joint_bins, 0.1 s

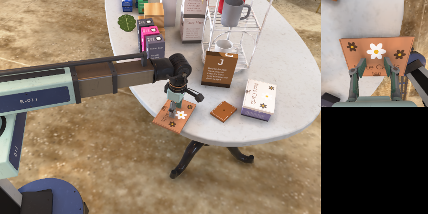R joints -8 84 94 105 1 -83 48, 699 96 25, 1 1 -100, -64 -77 -1, 50. Torso joints 592. Base. Camera 474 -583 834, 15 65 -74, 98 -22 1

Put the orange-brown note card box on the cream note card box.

128 128 128 128 128 128 128 130 128 128 128 128
